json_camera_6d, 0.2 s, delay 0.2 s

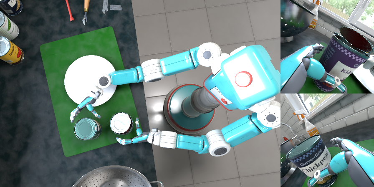R -203 101 919, 14 99 1, -99 14 -2, 63, tips 10 -21 73, 14 82 75, 3 83 75, -8 83 73, -19 79 60. L -52 130 928, -70 -66 26, 70 -70 12, 63, tips 10 21 74, 14 -82 74, 3 -83 75, -8 -83 72, -19 -78 60. Camera 1010, 0 -17 -99
{"right": {"position": [-0.203, 0.101, 0.919], "rotation": [0.022, 0.004, -1.000, -0.990, 0.138, -0.021], "gripper": 0.063, "thumb": [0.010, -0.021, 0.073], "index": [0.014, 0.082, 0.075], "middle": [0.003, 0.083, 0.075], "ring": [-0.008, 0.083, 0.073], "little": [-0.019, 0.079, 0.060]}, "left": {"position": [-0.052, 0.130, 0.928], "rotation": [-0.102, -0.262, -0.960, 0.705, -0.700, 0.116], "gripper": 0.063, "thumb": [0.010, 0.021, 0.074], "index": [0.014, -0.082, 0.074], "middle": [0.003, -0.083, 0.075], "ring": [-0.008, -0.083, 0.072], "little": [-0.019, -0.078, 0.060]}}

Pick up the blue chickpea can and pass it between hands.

{"right": {"position": [-0.202, 0.110, 0.921], "rotation": [0.029, 0.012, -1.000, -0.988, 0.150, -0.027], "gripper": 0.063, "thumb": [0.010, -0.020, 0.074], "index": [0.014, 0.079, 0.076], "middle": [0.003, 0.080, 0.077], "ring": [-0.008, 0.082, 0.074], "little": [-0.019, 0.079, 0.060]}, "left": {"position": [-0.058, 0.106, 0.935], "rotation": [-0.102, -0.262, -0.960, 0.705, -0.700, 0.117], "gripper": 0.063, "thumb": [0.010, 0.017, 0.076], "index": [0.014, -0.076, 0.078], "middle": [0.003, -0.079, 0.077], "ring": [-0.008, -0.077, 0.076], "little": [-0.019, -0.075, 0.062]}}
